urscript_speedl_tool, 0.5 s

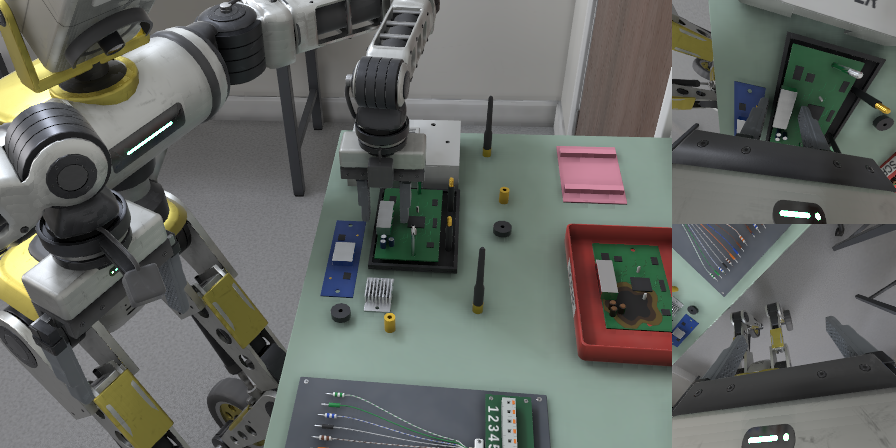R -223 512 440, 0 100 0, -56 0 -83, 110. L 20 690 810, 0 100 0, 99 0 -15, 43. Base. Camera 725, -5 66 75, 100 7 0

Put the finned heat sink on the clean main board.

speedl(in_tool([0.000, 0.000, 0.000, 0.00, 0.00, 0.00]), a=5) # right
rq_move(0) # right
speedl(in_tool([-0.104, 0.004, -0.099, 0.00, -0.01, 0.90]), a=5) # left
rq_move(155) # left
set_base([0.000, 0.000, 0.000])
